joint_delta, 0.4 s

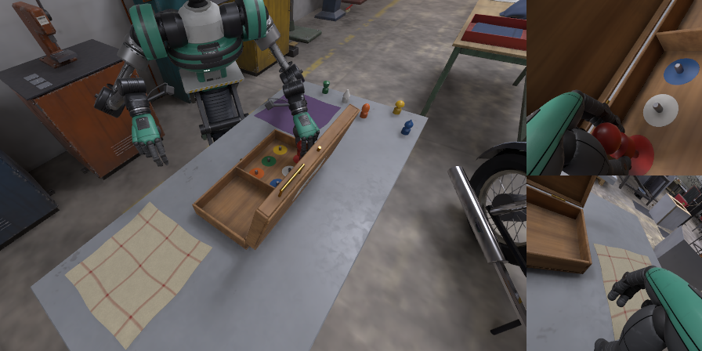R joints 24 47 -9 125 37 -85 31, 503 -265 148, 9 1 -100, 100 0 9, 50, tips 15 14 124, 24 80 125, 6 80 125, -10 40 66, -22 39 60. L joints 28 27 -19 107 16 -77 27, 569 209 55, 9 0 -100, -100 -3 -9, 24, tips 15 -23 124, 24 -63 125, 5 -61 125, -10 -43 56, -22 -42 51. Torso joints 242. Base. Camera 1156 -122 681, -63 19 -75, 34 94 -5

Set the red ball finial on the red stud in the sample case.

R499500501500500500500501t500500500i500500500m500500500r500500500l500500500 L489500499496495515502485t501484496i499508498m500507497r500500500l501501501 B500500500
